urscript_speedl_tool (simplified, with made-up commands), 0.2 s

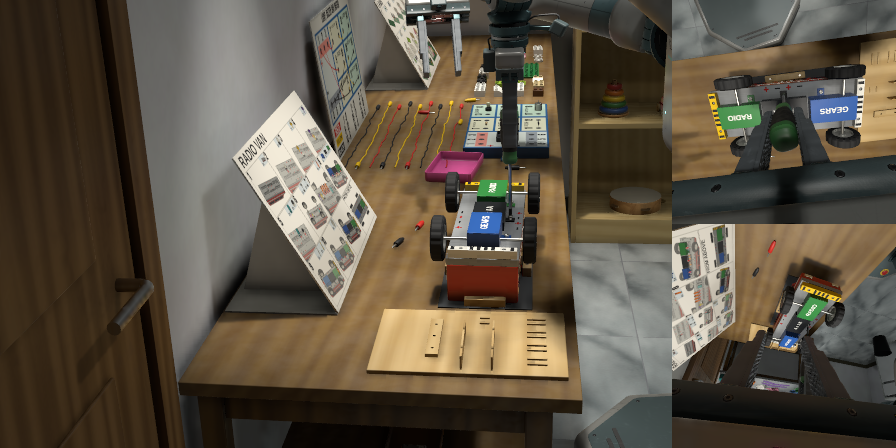R 188 444 1979, -1 75 -66, 100 0 -1, 52. L 280 513 1709, 1 100 0, -16 0 -99, 29. Base. Camera 760, -2 36 93, 100 6 0

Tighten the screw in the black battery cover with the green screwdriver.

right: speedl(in_tool([0.000, 0.000, 0.000, 0.00, 0.00, 0.00]), a=5)
right: rq_move(152)
left: speedl(in_tool([0.000, -0.003, 0.000, 0.01, -0.01, 2.01]), a=5)
left: rq_move(218)
set_base([0.000, 0.000, 0.00])
